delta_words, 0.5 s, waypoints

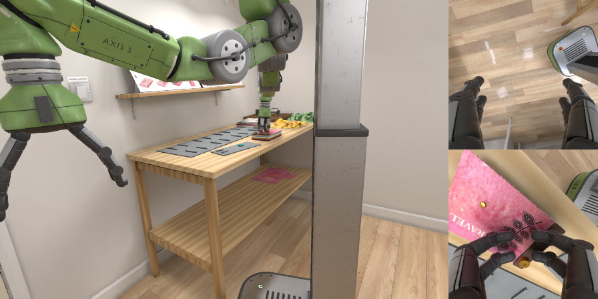R 210 283 1411, -10 99 -1, 2 -1 -100, 24, tips 18 -21 131, 18 19 130, -18 20 131, -18 -20 131. L -243 129 327, 0 100 0, 80 0 61, 126, tips 18 74 147, 18 -74 147, -18 -74 147, -18 74 147. Base. Camera 324, -2 25 97, 100 7 0

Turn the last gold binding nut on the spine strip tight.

R down 3 near 3 ccw 11 tipleft 1 open 1t500500500i500501501m500500500r500500500 L right 0 B500500500
